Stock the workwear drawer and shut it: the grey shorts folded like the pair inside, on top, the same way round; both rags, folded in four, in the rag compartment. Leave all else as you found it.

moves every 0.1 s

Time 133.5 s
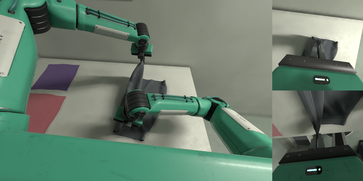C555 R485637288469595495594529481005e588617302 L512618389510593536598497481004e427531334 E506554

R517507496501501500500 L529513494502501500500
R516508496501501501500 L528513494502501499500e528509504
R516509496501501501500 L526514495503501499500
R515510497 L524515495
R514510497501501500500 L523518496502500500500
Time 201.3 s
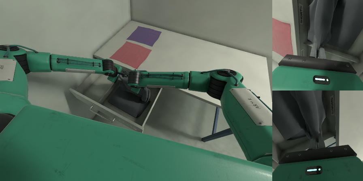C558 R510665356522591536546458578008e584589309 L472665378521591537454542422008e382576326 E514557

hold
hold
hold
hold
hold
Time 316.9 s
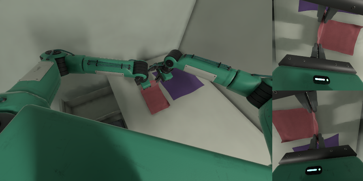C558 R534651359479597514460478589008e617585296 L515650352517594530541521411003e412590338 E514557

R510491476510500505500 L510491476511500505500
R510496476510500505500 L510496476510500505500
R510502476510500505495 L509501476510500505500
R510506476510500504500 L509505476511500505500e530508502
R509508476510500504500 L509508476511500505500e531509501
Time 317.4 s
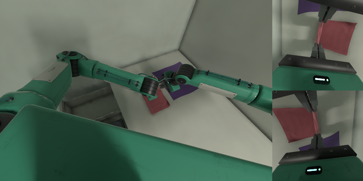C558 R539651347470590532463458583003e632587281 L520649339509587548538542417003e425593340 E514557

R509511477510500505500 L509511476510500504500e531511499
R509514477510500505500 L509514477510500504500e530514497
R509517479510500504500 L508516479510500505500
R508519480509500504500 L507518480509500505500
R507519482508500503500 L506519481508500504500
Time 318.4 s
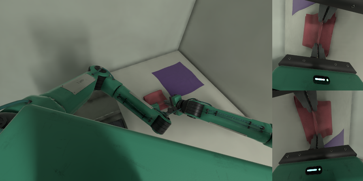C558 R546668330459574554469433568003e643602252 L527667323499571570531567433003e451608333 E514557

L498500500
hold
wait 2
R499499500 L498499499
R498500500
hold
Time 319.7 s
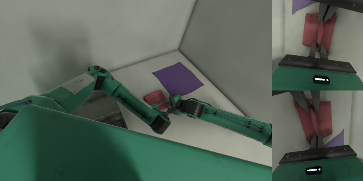C558 R546668330460574554469433568003e644602252 L527667322499572570531567432007e451608333 E514557

R500498499 L499497499500500500508
R501498499 L500497498
R503498496 L501498495
R506498492 L503499491
R509498487 L505499486e512502497
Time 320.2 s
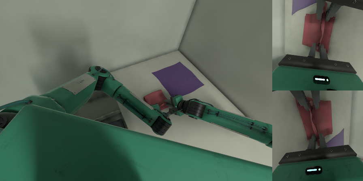C558 R548667328460574554469433568014e645601250 L528666320499572570531566432015e452609332 E514557

R510498485 L507498483
R510498485498500499500 L507498483498500499500
R509498486495500497500 L506497484495500498500
R508496487494500497500 L505496486494500497500
R508495487493500497506 L504495487493500497506
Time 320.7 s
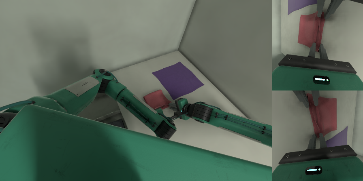C558 R554666321462578550468438572014e649596245 L531665312501576565533562428015e457611330 E514557

R510493488491500496500 L502494489491500497500
R511491490490500495506 L501492491490500496512
R511489492489500495500 L500490492489499496500
R511486492488500495507 L498487493488499496506
R512483493488500495500 L497485494488500496500
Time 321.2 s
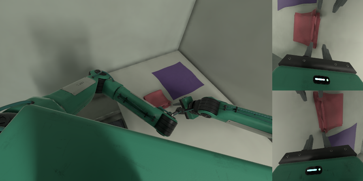C558 R560661316469589534463455582033e652587248 L532660308506587550537544418033e451612330 E514557

R511483494489500495500 L497485494489500496500
R506488497 L498490496493499498500
R502495499498499499500
L499499499500500500500
hold
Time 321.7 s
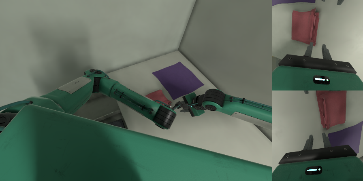C558 R564656315473593525461466585033e653582249 L532656306508591540539534414033e447612331 E514557

hold
hold
R498499499
R497500499 L499500500
hold
R499499500
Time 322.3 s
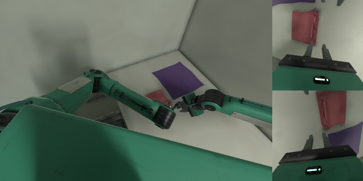C558 R564657315473593525461466585033e652583250 L532657306509591540539534414033e447612331 E514557

hold
hold
R507496499495506498503 L501500512495500500497e492493505
R514492499491512497504 L503501525489499501493
R517490501489514498500 L503501530487499501500
R518491501489514498500 L503501527487499501497
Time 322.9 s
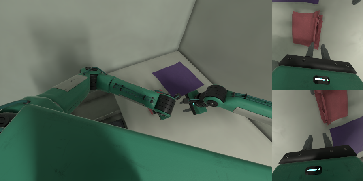C558 R569654315478596518473476593037e653580250 L533657315507596528539523411026e443609333 E514557

R518491502489514497500 L504500524488499501500
R517492503489514497504 L503501522488499501496
R517492503489513497500e498493509 L503502520488499501500
R517492504489513497503e499491509 L503502517487499501497
R518493505489514498500 L503501514487499502500
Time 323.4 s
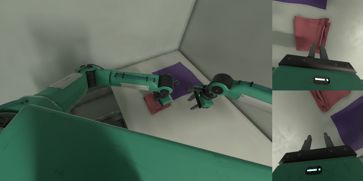C558 R579650317486599502497497600044e653576253 L535658327504600505541503409016e440607334 E514557

R518494506490514498500 L503502512489499501500
R519494510494513497500 L504503511493499500500
R519493516498512496503 L503505510497500500500
R518493521500511496500 L503507509
R517495523500511497500 L502510508500500500497
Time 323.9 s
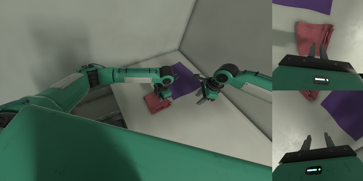C558 R590647325491599495521506598047e652574256 L537661333503600493541492409016e442607334 E514557

R514496521500511497500 L502511506
R509496515501511497500 L501511504500500499500
R504497507501507497500 L500511502
R501498501500502499503 L499512500
L499510499
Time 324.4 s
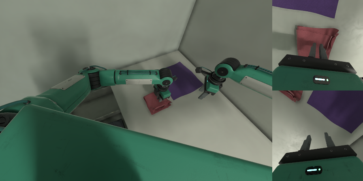C558 R595646331494600497535505593050e651574258 L538668335504600493541492409013e443610332 E514557

L499508499500500500509
L500505498
L500501497502500501508
L501500495
L501500494502500501513
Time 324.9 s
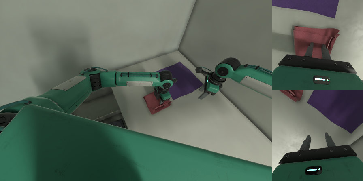C558 R595646331494600497535505593050e651574259 L539670334503600494541494409030e444611332 E514557

L501500493502500501500e505498501
L501500493502500500512
L502500492501500500500
L502500492501500500509
L502500493
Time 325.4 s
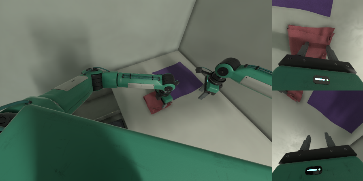C558 R595646331494600497535505593050e651574259 L540670331502600498541497409064e446610332 E514557

L502500494500500500508
L501499494
L501500495500500500508
L501500495
L501499496
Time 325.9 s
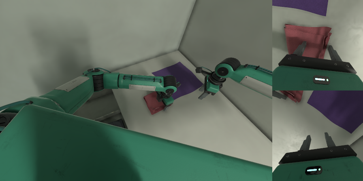C558 R595646331494600497535505593050e651574259 L542670328501600498541498409080e448611331 E514557

L500500497500500500500
hold
hold
L499489499
L499479499
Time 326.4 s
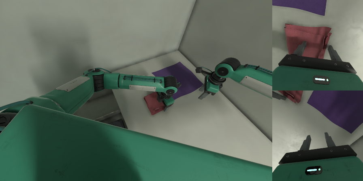C558 R595646331494600497535505593050e651574258 L542669327501600498541498409080e448611331 E514557

L499477500
L498483501500500500494
L495488505499500500500
L492491511498500499488
L487493519498500499500
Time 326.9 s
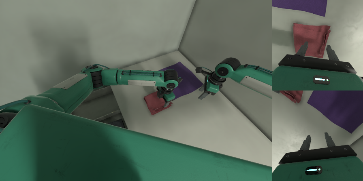C558 R594646331494600497535505593050e651574259 L540660330502600497541496409067e446607334 E514557

R498499500 L483495524498500499494
L482496526
L483498525499500499497
L485500521498500499500
L487503518499500499497
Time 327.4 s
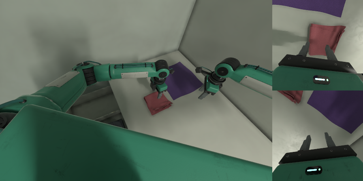C558 R594646331494600497535505593050e651574259 L532659343503600493541493409058e437605335 E514557

L488507515499500500500
L489509513e494498501
L493505508
hold
L500499499500500499500
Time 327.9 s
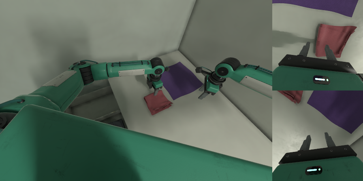C558 R594646331494600497535505593050e651574258 L528662349503600492541492409055e434604335 E514557

hold
L499500499
hold
L499504498
L499507497
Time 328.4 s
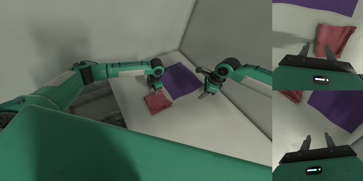C558 R595646331494600497535505593050e651574258 L528664348504600492541491409055e434604335 E514557

R499499499 L500509497
L500509497500500500497
L500510496500500500497
L499509497
L499509497
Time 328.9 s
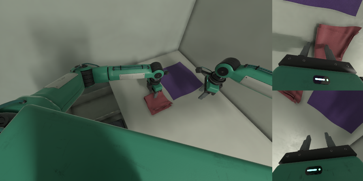C558 R595646331494600497535505593050e651574258 L528669347504600492541491409052e435607334 E514557

L499509497
hold
L499502499
hold
hold
L500502496499500500492
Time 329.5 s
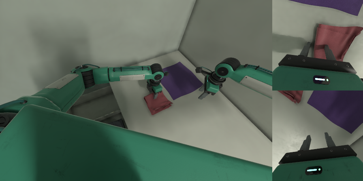C558 R595646332494600497535505593050e651574259 L529671347503600493541492409049e435608334 E514557

L502502494497500499483
L503502492
L503502491496500498490
L503503490496501498500
L502503491496501498490
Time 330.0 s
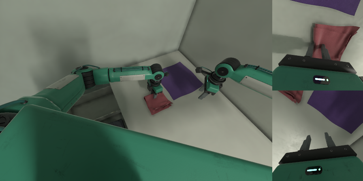C558 R595646331494600497535505593050e651574258 L530671344505599489541488410019e436609333 E514557

L503503490496500498500
L502503491496500499491
L502503492496500499500
L501503495497500498495
L501503495497500498495
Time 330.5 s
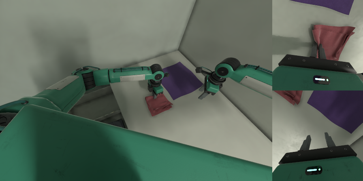C558 R595646332494600497535505593050e651574259 L531670342508598484541482411007e436610332 E514557

L499503497497500499500
hold
hold
hold
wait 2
L498496499501500501500
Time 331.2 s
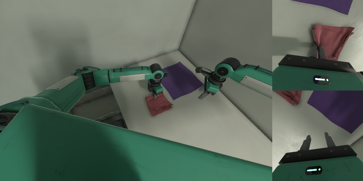C558 R595646332494600497535505593050e651574259 L531670342509598482541480411006e435610332 E514557

L497488499503500502500
L496483499504500502500
L496480500504500501500
L496479500504500501500
L495478499504500502490e500487507
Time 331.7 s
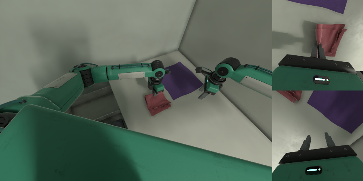C558 R595646331494600497535505593050e651574258 L530661341506599489541487410004e434607334 E514557

L495477499503500502500e500486507
L494477499503501502500
L492477498503504501500
L489477499503507501500
L485475500503508501500
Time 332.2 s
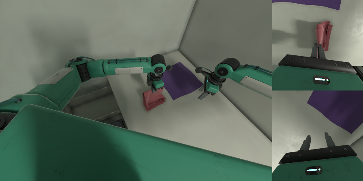C558 R595647331494600497535505593050e651574259 L526649341502600494535494407004e432600337 E514557

L481474500503509501500
L477473501503509501500
L474473502502509501500
L472473502502509501500
L472474502502508501500
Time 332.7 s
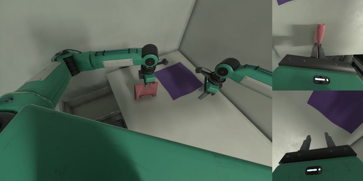C558 R595647331494600497535505593050e651574258 L513635342500600499519499402004e421592339 E514557

L482483500
hold
hold
L500500500501501500500
hold
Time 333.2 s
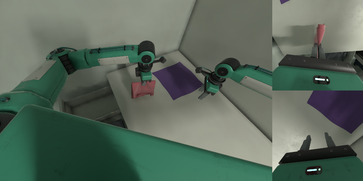C558 R595647331494600497535505593050e651574258 L510632342500600500516500401004e418590339 E514557

hold
L499499499
hold
hold
hold
